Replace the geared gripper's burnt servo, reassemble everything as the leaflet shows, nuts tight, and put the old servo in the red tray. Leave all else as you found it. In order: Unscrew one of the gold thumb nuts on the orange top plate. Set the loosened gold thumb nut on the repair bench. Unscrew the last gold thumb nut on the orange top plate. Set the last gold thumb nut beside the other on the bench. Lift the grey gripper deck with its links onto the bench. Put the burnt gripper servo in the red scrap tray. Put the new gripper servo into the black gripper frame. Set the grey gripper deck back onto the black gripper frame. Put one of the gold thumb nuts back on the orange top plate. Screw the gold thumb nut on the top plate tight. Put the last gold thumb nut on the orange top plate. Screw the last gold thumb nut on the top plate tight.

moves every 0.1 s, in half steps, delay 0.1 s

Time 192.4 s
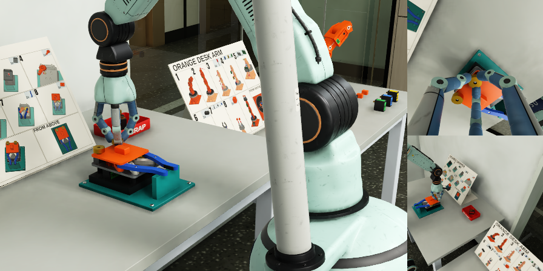C521 R455631579500600500591500459018t500483645i516503645m486511646e509512539

hold
hold
Rt500508497i488501496m509491495
Rt500501500i500499500m501501500
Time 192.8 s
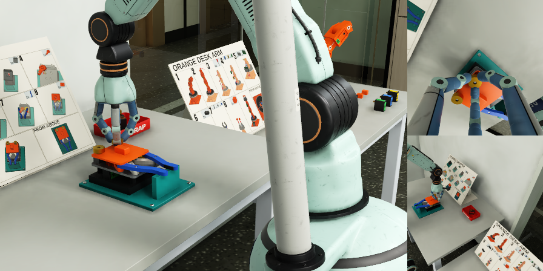C521 R455631579500600500591500459018t500483646i515505645m484509646e509512539

Rt500498500i502500500m499502500
Rt500496500i503502500m497502500
Rm497501500
Rm497501500
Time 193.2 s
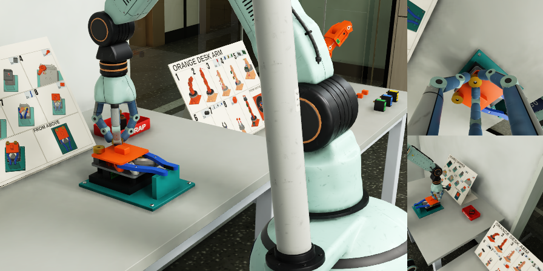C521 R455631579500600500591500459024t500480646i519505646m484511646e509512539

Rm497502501
Rm497502501
Rm497502501
Rm496503501
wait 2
R502478498500494500500t500489500i510508500m486509500
R503454496500488500500t500477501i520515501m473517500
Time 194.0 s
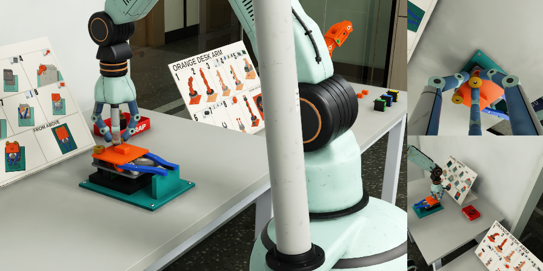C521 R455630579500600500592500460032t500476646i521507646m478513646e510512538

R501442490500474500500i518515501m478513500
R500442484500460500500t500487500m490505500
R498444482500454500500
R499444478500452500500i502502500m502498501
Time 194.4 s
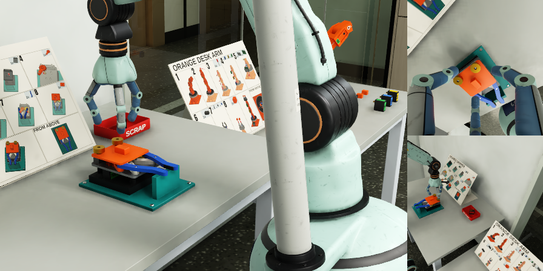C521 R455617575500600500599501486075t500456647i539521647m459524646e516507533

R501444478500452500500t500499500m502499500
R501444478498454498500m501499500
R501446478498456498500
R501450480500458500500
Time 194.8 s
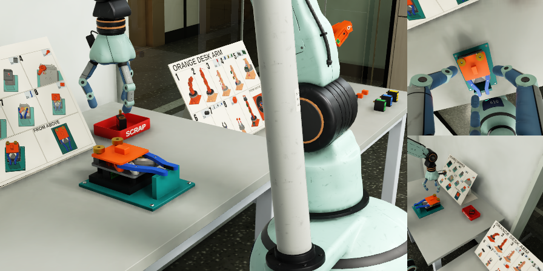C521 R455604570500600500598500522075t500455647i539522647m460523647e522504528

R500462486500468500500
R499476490498478500500
R499490496
R500496500500498500500
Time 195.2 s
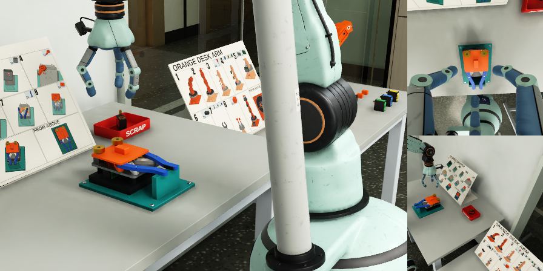C521 R455598568499600500592501539075t500455647i539522647m460523647e525502526

hold
hold
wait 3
R500502500
hold
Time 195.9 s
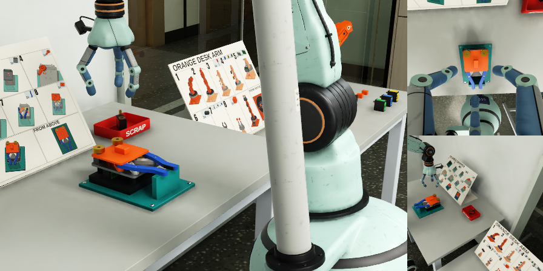C521 R455598568499600500592501539075t500455647i539522647m460523647e525502526

hold
hold
hold
hold
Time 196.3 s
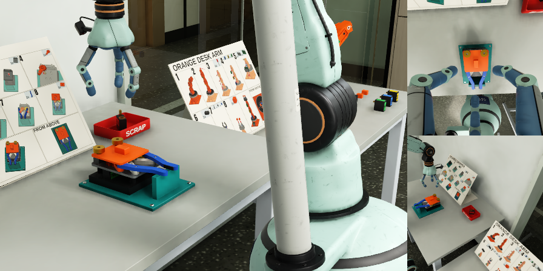C521 R455598568499600500592501539075t500455647i539522647m460523647e525502526

hold
hold
hold
hold
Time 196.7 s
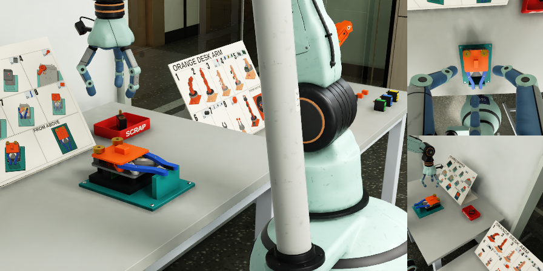C521 R455598568499600500592501539075t500455647i539522647m460523647e525502526

done
